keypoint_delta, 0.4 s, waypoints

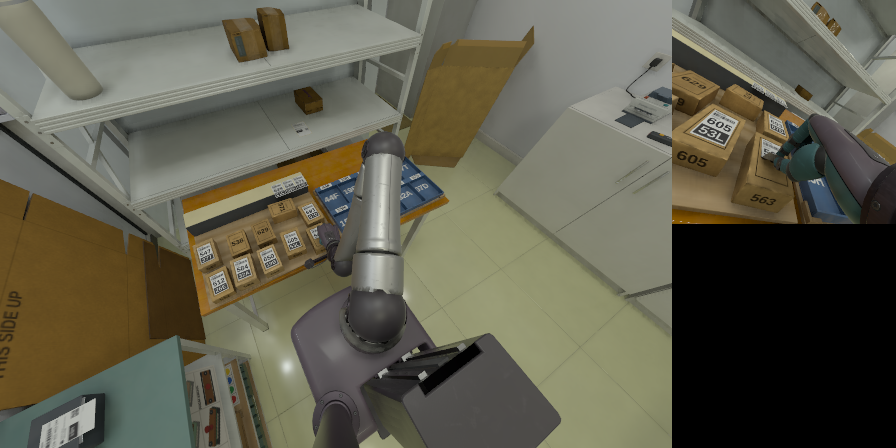R -61 781 466, -21 88 43, -25 -47 85, 0, tips 15 39 125, 17 50 125, 6 44 69, -10 42 61, -22 40 55. Base. Camera 1619, 0 83 56, 100 0 0

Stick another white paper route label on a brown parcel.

R481492539533519432531531435t501504498i501496499m500500500r500500500l500500500 B500500500
